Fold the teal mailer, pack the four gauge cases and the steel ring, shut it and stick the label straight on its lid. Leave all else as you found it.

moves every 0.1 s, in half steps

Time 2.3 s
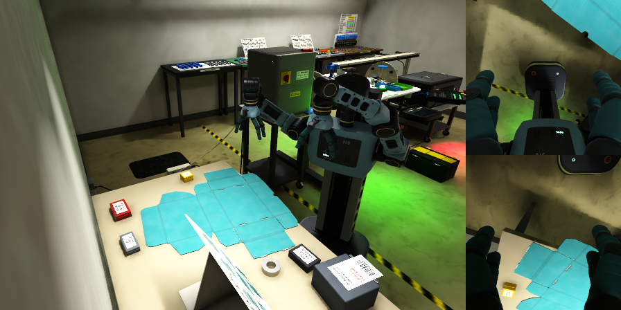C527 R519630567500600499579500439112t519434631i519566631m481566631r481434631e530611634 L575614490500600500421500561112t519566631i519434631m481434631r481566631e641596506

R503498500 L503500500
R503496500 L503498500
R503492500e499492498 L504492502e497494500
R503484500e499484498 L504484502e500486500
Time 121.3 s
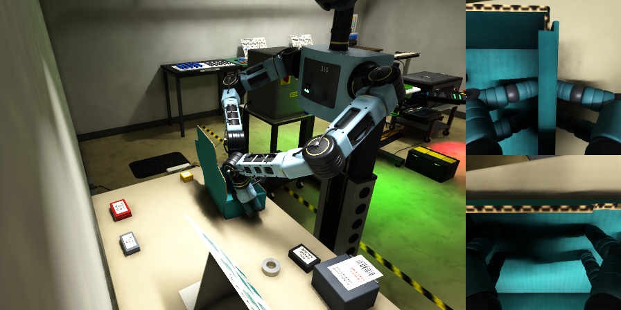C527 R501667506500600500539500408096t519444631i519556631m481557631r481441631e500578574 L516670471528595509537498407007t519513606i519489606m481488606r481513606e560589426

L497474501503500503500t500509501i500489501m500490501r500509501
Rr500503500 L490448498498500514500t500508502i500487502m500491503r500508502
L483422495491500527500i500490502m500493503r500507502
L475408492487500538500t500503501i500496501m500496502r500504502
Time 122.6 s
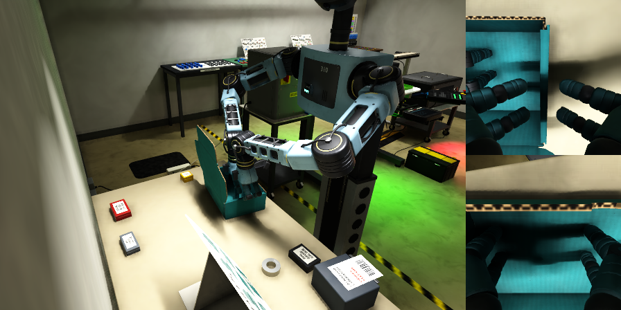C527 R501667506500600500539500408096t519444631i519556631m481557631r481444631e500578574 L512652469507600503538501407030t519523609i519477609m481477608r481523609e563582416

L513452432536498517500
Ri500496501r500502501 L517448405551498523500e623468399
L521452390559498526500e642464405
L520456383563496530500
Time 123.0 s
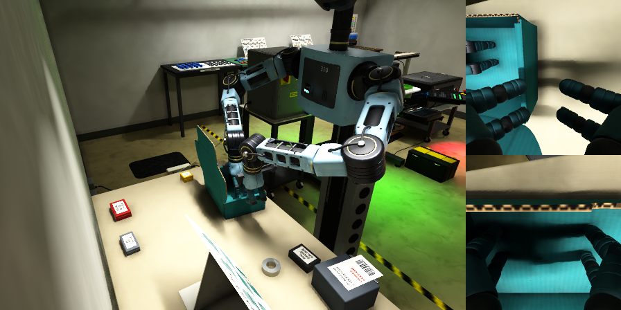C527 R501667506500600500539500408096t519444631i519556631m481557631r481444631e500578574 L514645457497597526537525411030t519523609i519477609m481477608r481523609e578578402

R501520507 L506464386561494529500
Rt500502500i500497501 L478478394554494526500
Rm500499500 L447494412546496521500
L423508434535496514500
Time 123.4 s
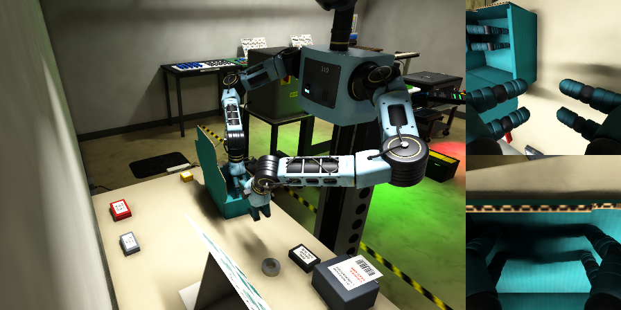C527 R501667506500600500539500408096t519444631i519556631m481556631r481444631e500578574 L512641441483583553534556424030t519523609i519477609m481477608r481523609e593576396

L409518452528498511500
Rr500503501 L404524461523498507500
L405526472519498506500
L412524488516498504500
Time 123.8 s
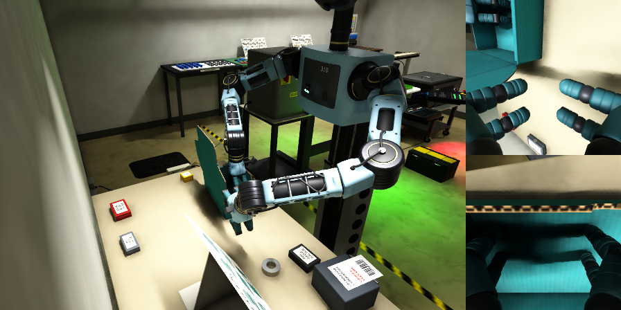C527 R501667506500600500539500408096t519444631i519556631m481556631r481444631e500578574 L498643434480573565531568434030t519523609i519477609m481477608r481523609e582582402

Ri500497501 L426518513512498503500
L444512542506498502500
L460506566e466504525
L472502579
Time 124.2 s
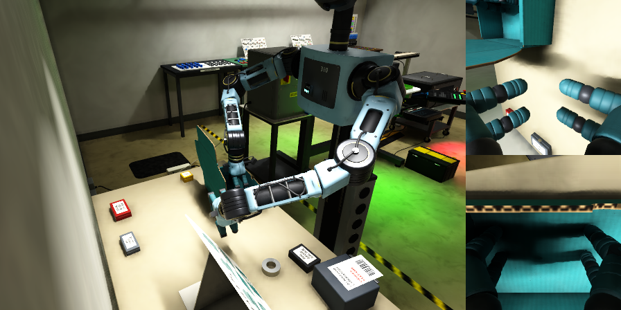C527 R501667506500600500539500408096t519444631i519556631m481556631r481444631e500578574 L488646438478569569531572438030t519523609i519477609m481477608r481523609e572585409

Ri500497500 L483498573
L498498553
Rt500502501 L516498535505498498500
L533500526512498492500
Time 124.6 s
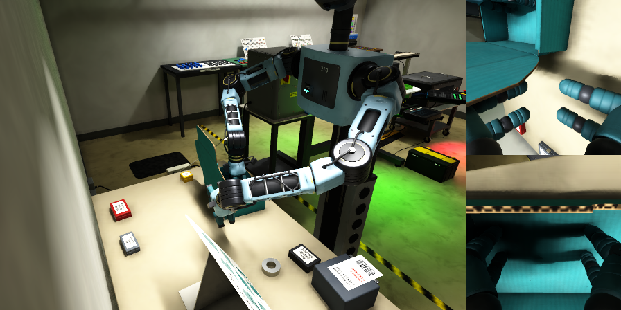C527 R501667506499600500539501408096t519444631i519556631m481557631r481444631e500578574 L487645447478569569531572438030t519523609i519477609m481477609r481523609e572585410

Ri500497501 L545500527520498489500
L552500536526498485500
L549496544521498491500
L543490554511500505500
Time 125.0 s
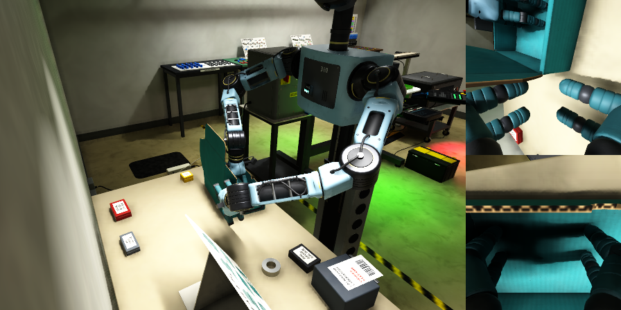C527 R501667506500600501539501408096t519444631i519556631m481556631r481444631e500578574 L494645452481563575537576446029t519523609i519478608m481477608r481523609e577587408

Rm500498501 L545484566500500515500
L554478580494502521500e560494468
Ri500498502 L550480589491494522500i500497502e558490470
L531484593489482521500
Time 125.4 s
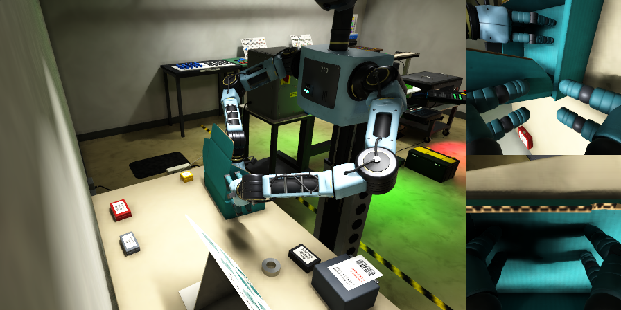C527 R501667506500600500539501408096t519444631i519556631m481556631r481444631e500578574 L501643462475562574530578445028t519523609i519479607m481477608r481523609e586587404

Rr500504501 L503490588491466518500i500496503
Rt500503500i500498501r500504500 L476492581495452511500m500499501
L454496576497446507500
Rr500506501 L438498561497442503500i500500499m500499501
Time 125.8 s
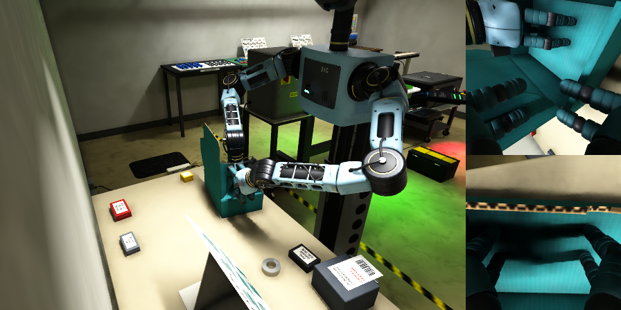C527 R501667506500600499538499408097t519443631i519555632m481555631r481442630e500578575 L500642473455562564537578450031t519523609i519476610m481478608r481523609e588587403

Ri500499500m500501500 L430498539499450502500i500501499
Rt500504501 L431498515501464503500m500498502
L443498503501478503500
Ri500499501r500505502 L462500498
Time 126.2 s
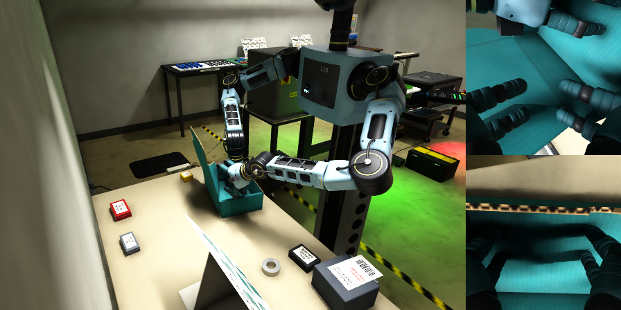C527 R501667506500600500538500407097t519444630i519556631m481556631r481443630e500578575 L490642478442562553546579459030t519523609i519476609m481478609r481523609e583591407

L496500498497502501500m500497502
Rt500504502r500506502 L536498502497518501500
L569496505500532500500
Rm500499500 L588494506500542500500m500498501
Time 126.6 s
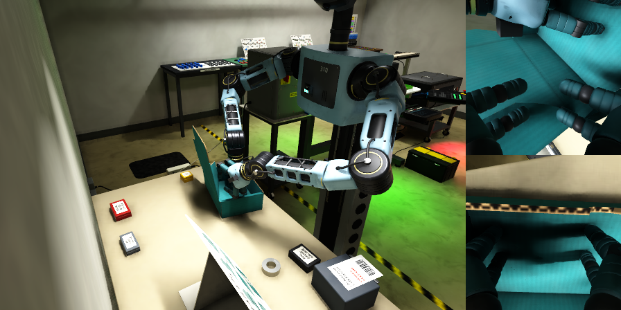C527 R501667506500600500538500408097t519444631i519556631m481556631r481444631e500578574 L492641478445562556543579456030t519523609i519476609m481476610r481523609e584589406

R506504502t499504501i500498500 L599492501499546497500
R506476502 L604492495495550496500m500499500
R506444502500500500500 L597490490485546490500
R504416502t500501500i500499500 L580488485469536481500m500501499
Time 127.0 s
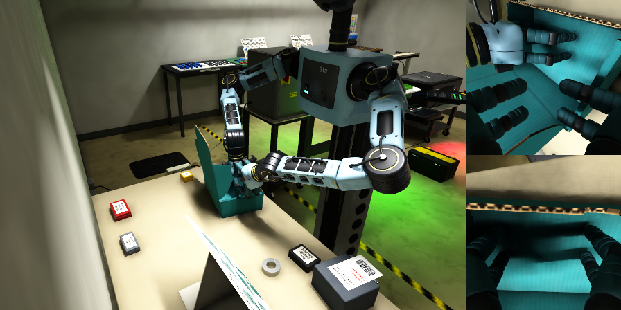C527 R501666506500600501538501408093t518447632i519555631m481556631r481447632e500577575 L506641478458563565534577447030t519523609i519476609m481475610r481523609e590584400

R503402503t501498499i500501500r500498499 L563488483454526475500
R502400505498500499500t501497499r500496499e488452523 L547490480443516470500
R493408523491500496500m500501500e495452550 L537492478439512471500
R479420552479500489500r500497499 L533492477437510470500
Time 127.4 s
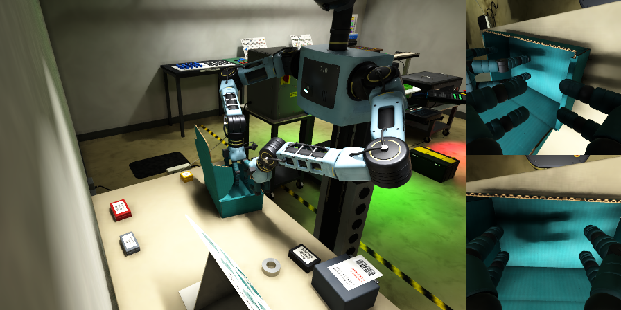C527 R501649507500600499538499407095t519445631i519556631m481556631r481446632e498570580 L517639474477583550534555424030t519523609i519476609m481476609r481523609e586578398

R474440563475500488500t500499500 L527492481445508476500
R481464551 L519494486461504484500
R491482529489500495500 L511496494
hold
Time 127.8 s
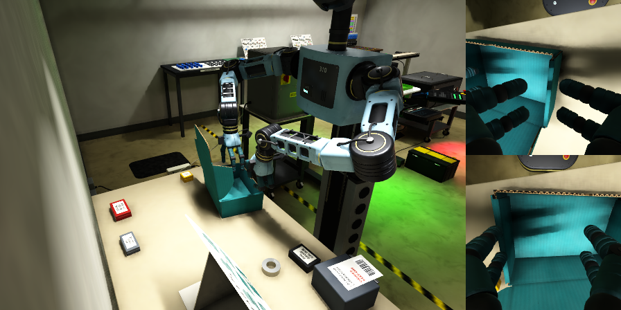C527 R498642515505599488538487408096t519444631i519556631m481557631r481444631e501566594 L520639472487595530536532412030t519523609i519476609m481476609r481523609e579576400

hold
hold
hold
hold
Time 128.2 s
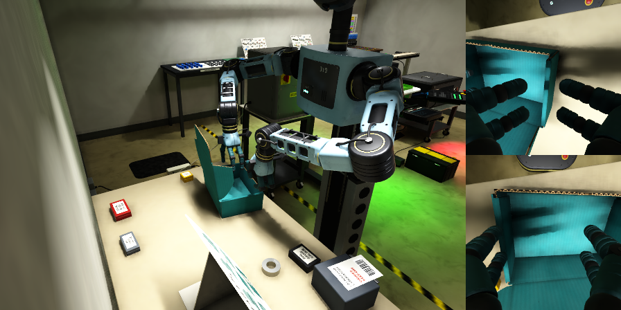C527 R498642514505599487538486408096t519444631i519556631m481557631r481444631e501566595 L520639471488595529536531412030t519523609i519476609m481476609r481523609e579576400

R503500503
R503500503 L504498502
hold
L504500500
hold
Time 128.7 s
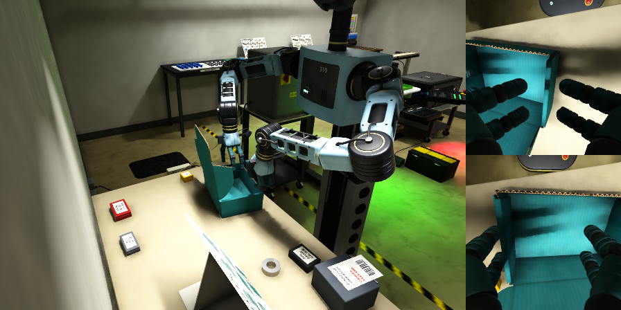C527 R498642515505599487538486408096t519444631i519556631m481557631r481444631e501566595 L520639471488595529536531412030t519523609i519476609m481476609r481523609e579576400

hold
hold
R474496541487502495500t500506500i500495500m500494500r500507500 L479508537485504494500t500504502i500497502m500497502r500504502e437504537
R446494584473504487500t500512500i500488500m500488500r500513499 L454516570472506489500t500516513i500483515m500483515r500517516e383508580
R421492619462506482500t500512498i500488499m500488499r500513497 L433524602461508484500t500525520i500475521m500475521r500525521
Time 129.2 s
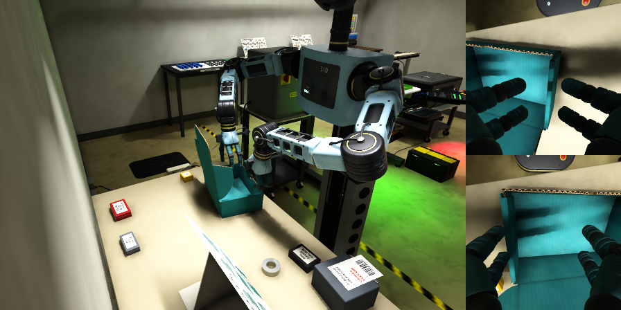C527 R496641519508598483537481409086t519450631i519552631m481552631r481450631e504565601 L518640474491597524535526410040t519528614i519472614m481472614r481527613e572576404

R407490637456508480500t500512490i500489493m500488493r500513489 L428530613457508485500t500527517i500472517m500473517r500528517
R406490641454508479500t500516483i500487486m500486486r500517483 L440542599461506489500m500482509r500519509
R407490633454508481500t500514484i500484483m500484483r500514484 L458558571471506492500t500508503i500490503m500490503r500511503
R405496606457508483500t499511488i500487486m500487486r500511488 L478576538
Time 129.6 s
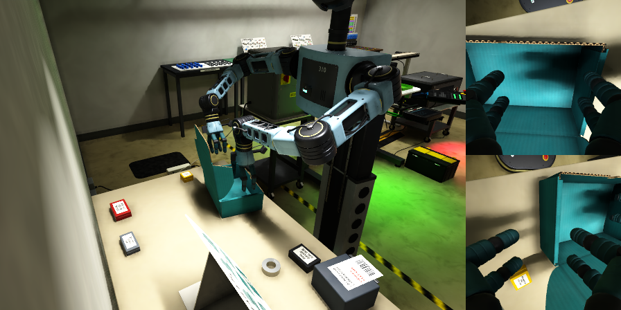C527 R481640540519590460529456415050t519469616i519535620m481534620r481469617e516561617 L508647490500600504533503406094t519555631i519445630m481446631r481555631e553579426

R400502571463506485500t500508493i500491490m500491490r500508493 L491586516492502499500
R397512529469504487500t500502497i500493493m500493493r500502497 L498592504
R398520495474504489500t500503498i500498497m500498497r500502497e444542425 L501590498
R401524473478502491500i500498498m500498498r500502498 L503572499
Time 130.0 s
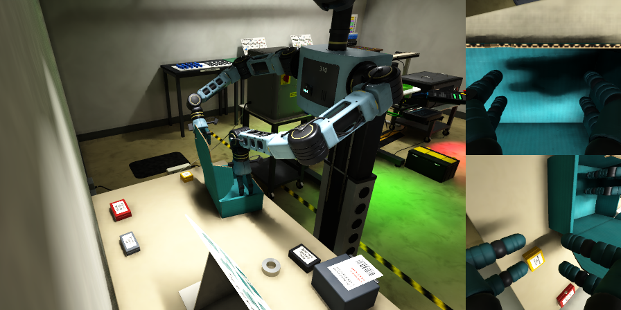C527 R466641548524579443522438424034t519475610i519525610m481525610r481475610e513566613 L506660492501600500532499405095t519556631i519444631m481444631r481556631e552584434

R404526461481502492500t500503499i500497499m500497499r500504499 L504552500
R416524453483502493500t500507496i500490495m500490495r500510495 L504538500
R433522442486502492500t500500501i500499500m500499500r500501500 L505534498
R467514433t500498501r500498501 L503524497
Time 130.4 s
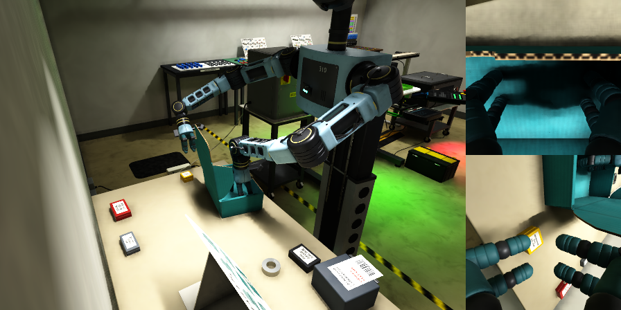C527 R451645542528571435518430431023t519480607i519519607m481519607r481481607e504574594 L506667492500600500532500405096t519556631i519444631m481444631r481557631e552587436

R501508423 L503522497
R527504418 Lr500499500
R536500422e503494514
R536498443e502492520
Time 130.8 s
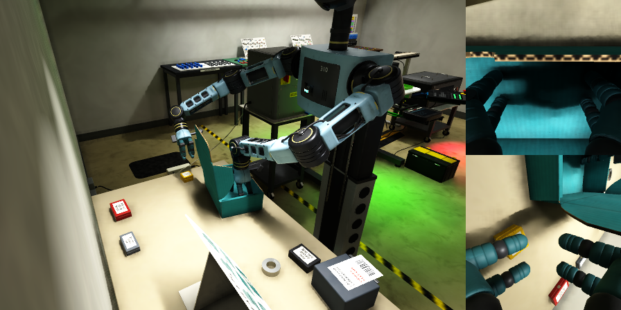C527 R452646530528569434518428432030t519477609i519523609m481522609r481477609e502576589 L506667492500600500532500405096t518556631i519444631m481444631r481557631e552587437

R534496470498500499500
R539496494497500492500 Lr500498501
R546498508494500483500 Li500499500
R556498510491502475500
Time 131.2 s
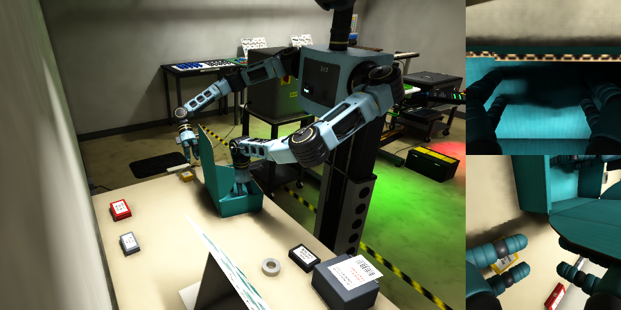C527 R458646527530568433515427433030t519477609i519523609m481523609r481477609e504575593 L506667492500600500532500405096t518556631i519444631m481444631r481557631e552587437

R563496504490502472500 Lm500499501
R565490494490502487500
R569482485490500503500
R584478478491500516500i500502501 Lr500497501
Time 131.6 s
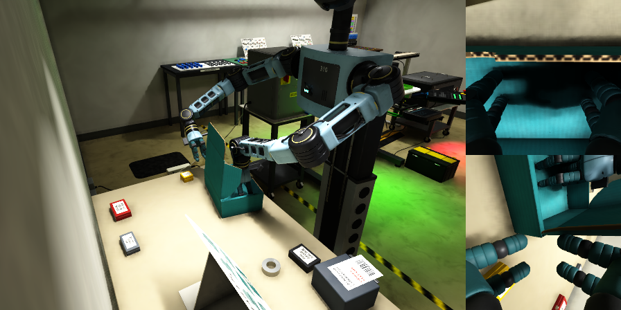C527 R468644527535562429508423437028t519477609i519521608m481523609r481477609e507575600 L506667492500600500532500405096t519557631i519444631m481445631r481557631e552587436

R597476475491502522500e540466581
R589480461493512523500i500504502
R572484445494526521500 Lt500499501m500498500
R545490432494542515500i500504502 Lr500496501
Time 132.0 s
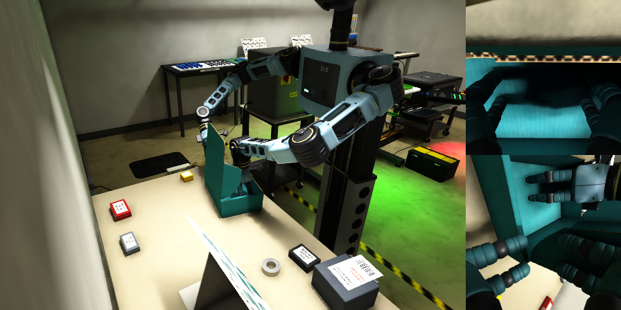C527 R480642523523563426514422439030t519477609i519523609m481522609r481477609e513570611 L506667492500600500532500405096t519557631i519444631m481445631r481557631e552587436

R524494419496552509500i500501500
R499500418500558504500i500499500m500502501 Lt500498501i500498500
R478500422499558502500 Lt500498501m500497500
R464500436497544501500 Lr500496501
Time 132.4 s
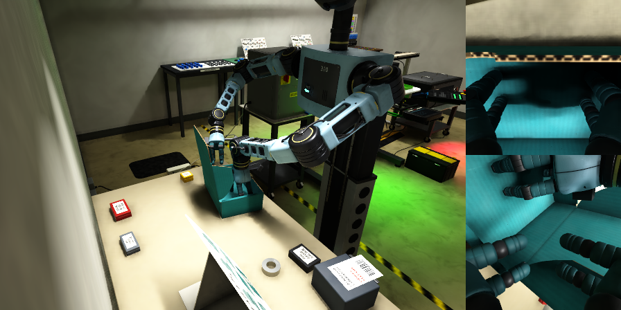C527 R482642512502563422501422437031t519477609i519524610m481521608r481477609e513569611 L506667492500600500533500405097t519556631i519443631m481444631r481556631e552587437

R458500448497528501500m500503502e465490460
R467500469e475494471 Li500500501
R484502487500502500500m500503502e489500485
R513500512500488500500m500503502 L505522498
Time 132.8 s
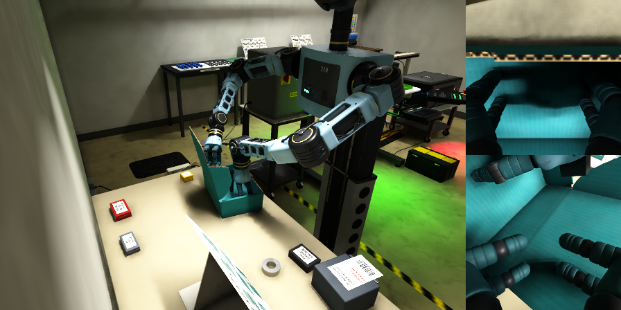C527 R477642505489562422491421439030t519477609i519523609m481522608r481477609e509568607 L506667492500600500532500405097t519556631i519443631m481444631r481556631e552587437

R541496532500474500500 Lt500499500
R562492549500462500500m500503502
R573488560500456500500m500502501 L505518498i500501500
R575488570504450502500 L505492498
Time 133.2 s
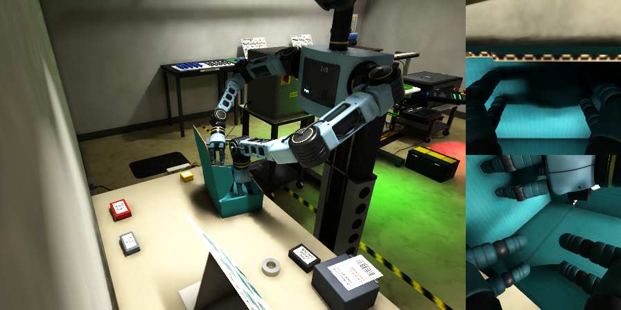C527 R484641511502562422501422438030t519477609i519523609m481524610r481477609e514569612 L506667492500600500532500405097t519556631i519443631m481444631r481556631e552587436

R571486574510450502500 L504462500e493480484
R559488567526458504500m500499499 L504430500i500502500r500498501e490466477
R544486557544470509500m500498499 L503404499t500501500m500501500r500501500
R532490548557480514500 L506398496r500502499
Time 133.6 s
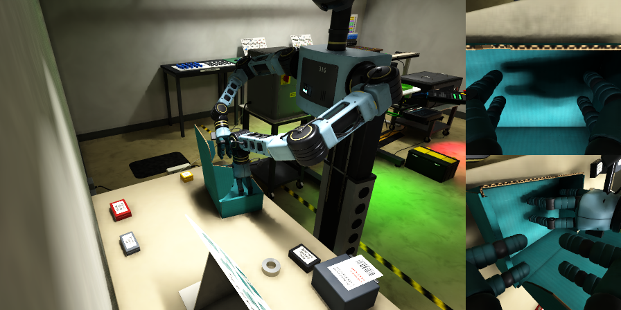C527 R494639521517570431517428432030t519477609i519523609m481524610r481477609e518565618 L506659492500600500532500405095t519555631i519444631m481442631r481554632e551583433

R521492543564486517500 L507400488504500502500r500502499
R516494541567488521500 L515412463516500504500i500499500m500501500
R510496539565490520500 L523426438527500509500r500501500
R506496528550494516500 L522450440525500508500
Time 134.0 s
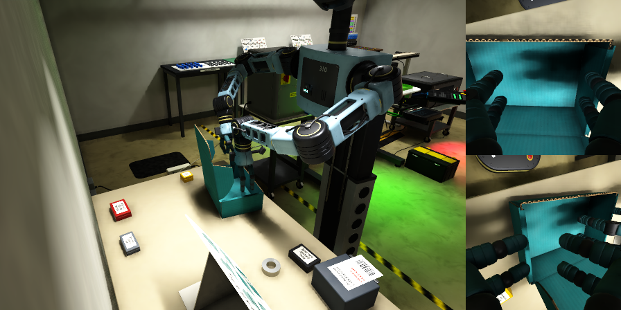C527 R497639529514590459528456415030t519477609i519523610m481523610r481477609e516562617 L508645488498600506532506406096t519556631i519444631m481444631r481555631e554578424

L517472459
hold
L504496495
hold
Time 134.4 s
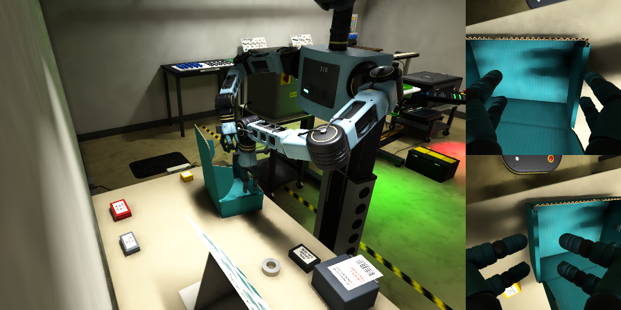C527 R497639531511595471531469410030t519477609i519523610m481523610r481477609e514561615 L509642483495599513532514406096t519556631i519444631m481444631r481556631e559577417

hold
hold
hold
R503498497 L504500495
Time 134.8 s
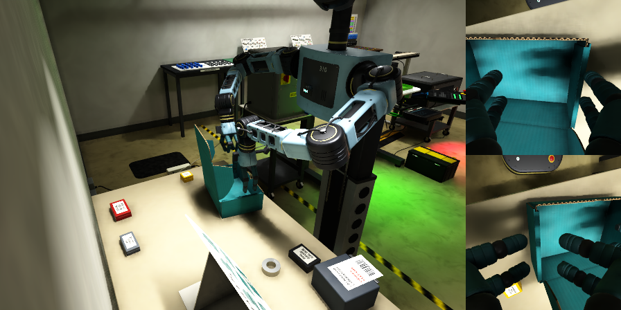C527 R497639531511595471531469410030t519477609i519523610m481523610r481477609e514561615 L509642483496599513532514406096t519556631i519444631m481444631r481556631e559577416

R504498495e493494495 L502500494
hold
hold
L503500497
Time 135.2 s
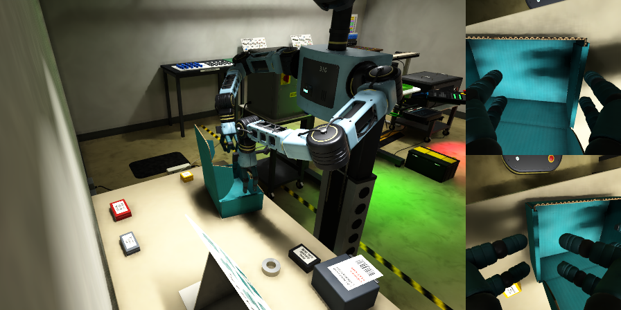C527 R497639530511595471531469410030t519477609i519523610m481523610r481477609e514561615 L509642483496599513532514406096t519556631i519444631m481444631r481556631e559577416

R503500497
hold
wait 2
Lt500502500i500498500m500498500r500502500
Lt500505500i500495500m500495500r500505500
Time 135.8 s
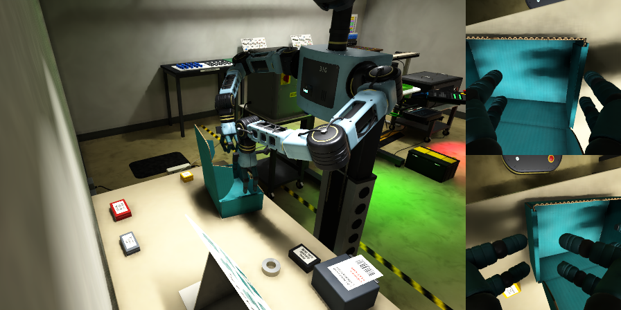C527 R497639530511595471531469410030t519477609i519523610m481523610r481477609e513561615 L510642483496599513532514406097t519556631i519443631m481444631r481556631e559577416

Lt500508500i500492500m500492500r500508500
Lt500508500i500492500m500492500r500508500
Li500495500
hold
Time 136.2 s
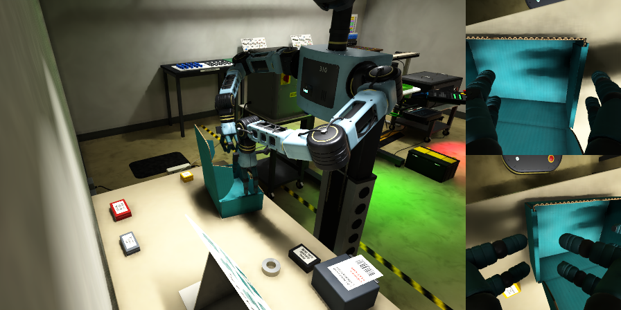C527 R497639530511595471531469410030t519477609i519523610m481523610r481477609e513561615 L510642483496599513532514406112t519566631i519434631m481434631r481566631e559577416

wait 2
Rt500500501
Rt500494508i500506508m500506508r500494508
Rt500481518i500520518m500520518r500480519
Rt500468520i500534521m500534521r500466521
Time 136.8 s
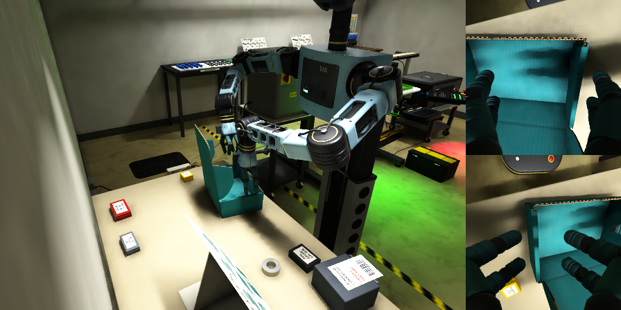C527 R497639530511595471531469410054t519464623i519535622m481535622r481466622e513561615 L510642483496599513532514406112t519566631i519434631m481434631r481566631e559577416

Rt500465513i500535514m500535514r500465514
Ri500522506m500522506r500478506
Rt500489500i500513500m500513500r500487500
hold
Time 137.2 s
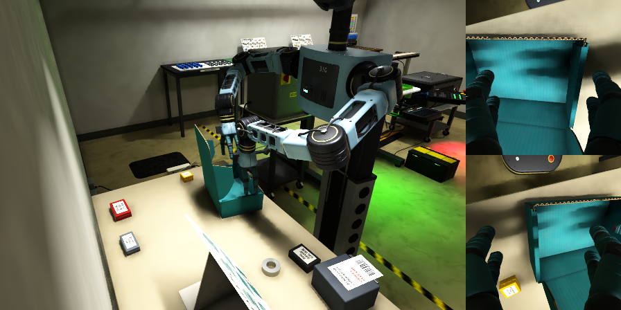C527 R497639530511595471531469410112t519435631i519564631m481564631r481436631e513561615 L510642483496599513532514406112t519566631i519434631m481434631r481566631e559577416

hold
R495502524t500501500i500499500m500499500r500501500 L515492478500496500500t500493500i500507500m500507500r500493500
R486506550503502503500t500507502i500489503m500489503r500511503 L531484455501490498500t500488500i500512500m500512500r500488500
R472512586506506502500t500502500i500498500m500498500r500502500 L553474422499480497500t500489500i500511500m500512500r500489500
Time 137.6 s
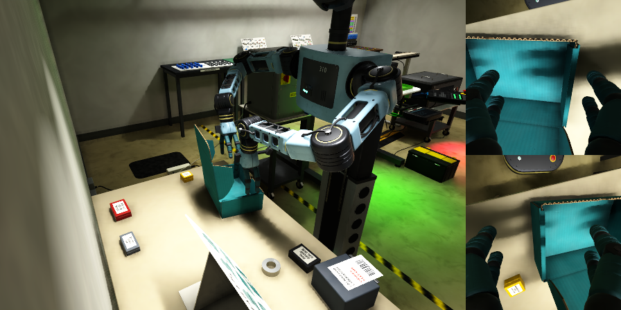C527 R495639535510595471531470410107t519438632i519561632m481561632r481440632e515560616 L512641479496599513535514407099t519557632i519442632m481442632r481558632e561577414

R458518608511510505500t500509502i500487503m500487503r500514503 L569466399500470496500t500490499i500511499m500511499r500489499e580468420
R434520614516514504500t500498499i500504499m500504499r500496499 L579462385499448491500t500490500i500511500m500511500r500489500
R412520609521518506500 L581460382501426487500t500489500i500511500m500511500r500489500
R393520599524520505500i500507498 L577460385500408485500t500488500i500512500m500512500r500488500
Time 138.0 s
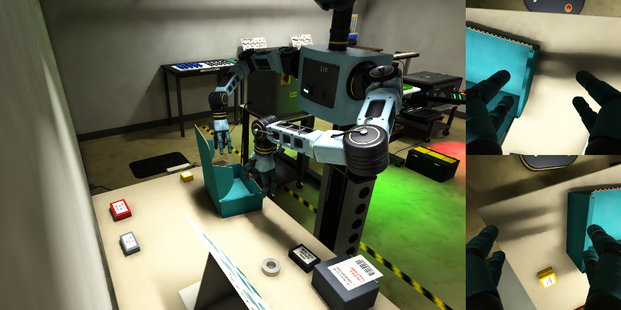C527 R485643552506597478524477406108t519438632i519562632m481562632r481439632e521558622 L523635462496599512560512421073t519544631i519455631m481455631r481545631e575572401

R382518588526520506500 L576462388503398482500t500498500i500504500m500505500r500496500
R372516575526520506500m500501499 L573464389503392482500t500486499i500522498m500522498r500478498
R366514564523518507500r500499499 L575464390505390483500t500499500i500502500m500502500r500498500
R360514553521518506500e439512436 L575464390507390483500t500484497i500522496m500522496r500478496
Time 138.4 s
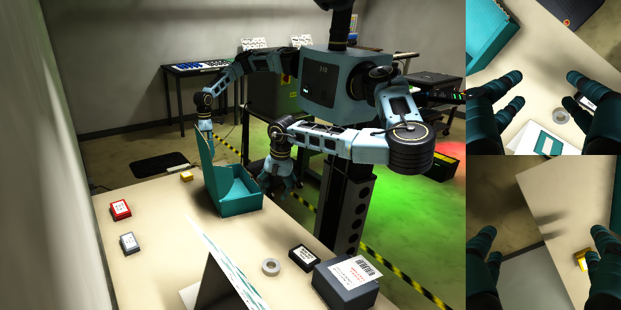C527 R465646564503599490515490402111t519437631i519564631m481563631r481437631e517560618 L534629445498599512594507466052t519535631i519467631m481467631r481533631e594567393

R361512545519516506500e434518423 L575464390510390485500t500502500i500495500m500495500r500505500
R375510536517514505500e440516424 L575462390512390487500
R398506528516512504500 L574464392513392488500i500490501r500510501
R434504519 L566468406512406492500
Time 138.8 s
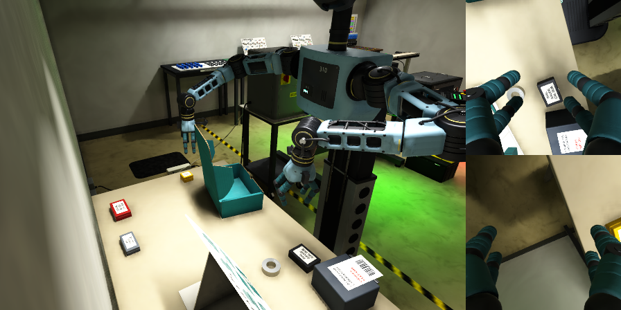C527 R446648571502600498507498400111t519437631i519564631m481563631r481436631e508562607 L545624428495598517597500524056t519536631i519464631m481465631r481536631e615558390

R464500509 L555474423511424494500
R486498503 L537482450506450496500
hold
hold
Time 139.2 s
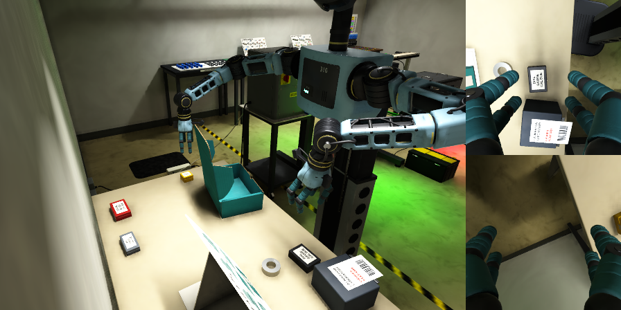C527 R443648571501600500506500400111t519437631i519564631m481563631r481436631e506563604 L551621420492598519587497550057t519537631i519463631m481463631r481537631e628551393

hold
hold
hold
hold
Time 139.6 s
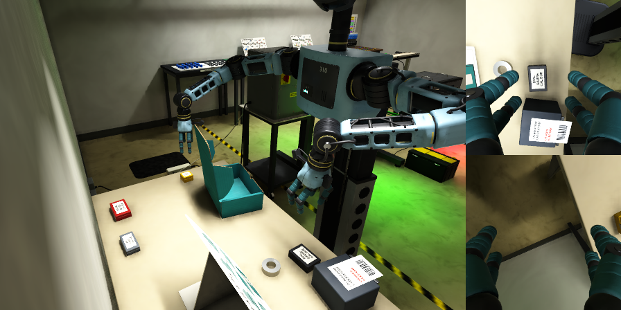C527 R443648571500600500506500400111t519437631i519564631m481563631r481436631e506563604 L550621420493598519586497550057t519537631i519463631m481463631r481537631e628551393

hold
R501498503 L501498503
L500498504
hold
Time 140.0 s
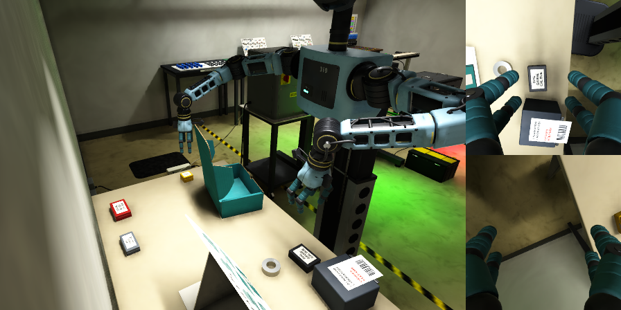C527 R443648571500600500506500400111t519437631i519564631m481563631r481436631e506563604 L550621420493598519586497550057t519537631i519463631m481463631r481537631e628551393

R501498503
hold
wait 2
R502500501 B500500501
B505499508
